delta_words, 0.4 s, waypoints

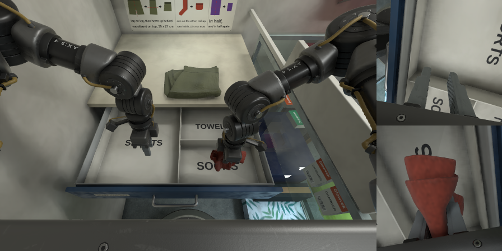R 141 557 249, 0 100 0, -5 0 -100, 18. L -141 505 260, 0 99 -17, 1 17 99, 26. Base. Head 0 54. Camera 696, 0 81 58, 100 0 0

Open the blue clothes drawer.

R left 4 down 53 near 5 tipaway 0 close 6 L right 11 up 21 away 85 tipaway 5 B500500500 E500500
